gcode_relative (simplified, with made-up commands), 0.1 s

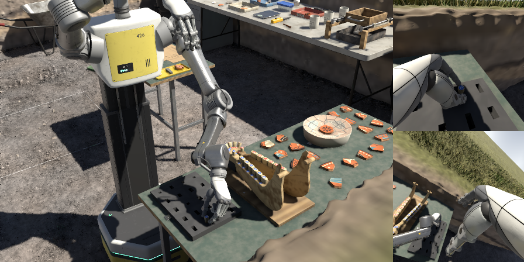R 529 55 604, 0 0 -100, 100 0 0, 104, tips 9 -10 133, 25 112 135, 7 113 135, -11 113 131. L 758 -13 22, 5 -57 -82, -100 -10 0, 13, tips 15 -30 134, 16 -71 136, 7 -47 80, -11 -43 71. Base. Camera 1727 -537 1055, -76 39 -52, 48 88 -5

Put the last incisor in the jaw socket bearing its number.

T2 G91 G1 X0.0 Y0.0 Z0.0 A0.0 B0.0 C0.0 S7.2
T2 M100 (thumb) 0.4 -3.0 0.0
T2 M100 (index) 0.6 2.3 0.0
